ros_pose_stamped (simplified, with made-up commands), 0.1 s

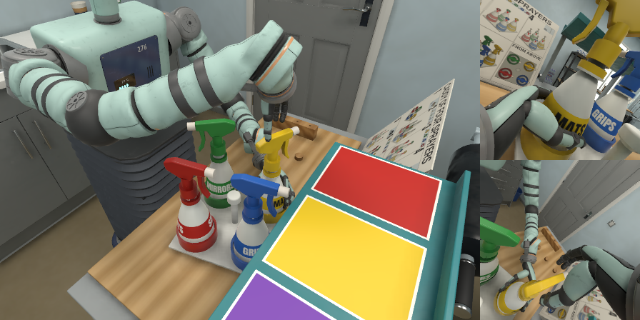R 570 -33 281, 0 0 -100, -21 98 0, 58, tips 13 4 104, 19 75 106, 6 75 105. L 573 -39 70, 21 -95 -24, -98 -21 -1, 73, tips 18 2 104, 23 -86 105, 7 -82 105. Base. Camera 793 -462 607, -44 61 -66, 82 57 -2
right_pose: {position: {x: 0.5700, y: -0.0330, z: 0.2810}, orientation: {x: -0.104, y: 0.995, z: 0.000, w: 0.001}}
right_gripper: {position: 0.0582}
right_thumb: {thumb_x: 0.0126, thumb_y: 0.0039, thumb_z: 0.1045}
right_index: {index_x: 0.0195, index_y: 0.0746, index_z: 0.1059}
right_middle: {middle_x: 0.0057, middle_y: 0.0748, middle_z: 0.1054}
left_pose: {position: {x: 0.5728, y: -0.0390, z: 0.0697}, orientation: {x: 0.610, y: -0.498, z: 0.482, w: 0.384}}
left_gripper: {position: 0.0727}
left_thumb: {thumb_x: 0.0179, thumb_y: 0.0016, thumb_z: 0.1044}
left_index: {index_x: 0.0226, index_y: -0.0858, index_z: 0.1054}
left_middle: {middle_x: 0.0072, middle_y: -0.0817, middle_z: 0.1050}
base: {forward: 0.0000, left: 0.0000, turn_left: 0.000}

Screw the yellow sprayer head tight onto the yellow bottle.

right_pose: {position: {x: 0.5705, y: -0.0312, z: 0.2635}, orientation: {x: -0.153, y: 0.988, z: -0.001, w: 0.001}}
right_gripper: {position: 0.0587}
right_thumb: {thumb_x: 0.0128, thumb_y: 0.0035, thumb_z: 0.1044}
right_index: {index_x: 0.0195, index_y: 0.0748, index_z: 0.1059}
right_middle: {middle_x: 0.0059, middle_y: 0.0745, middle_z: 0.1055}
left_pose: {position: {x: 0.5738, y: -0.0385, z: 0.0629}, orientation: {x: 0.614, y: -0.496, z: 0.479, w: 0.386}}
left_gripper: {position: 0.0573}
left_thumb: {thumb_x: 0.0152, thumb_y: -0.0367, thumb_z: 0.1004}
left_index: {index_x: 0.0191, index_y: -0.0680, index_z: 0.1085}
left_middle: {middle_x: 0.0054, middle_y: -0.0634, middle_z: 0.1032}
base: {forward: 0.0000, left: -0.0001, turn_left: 0.000}
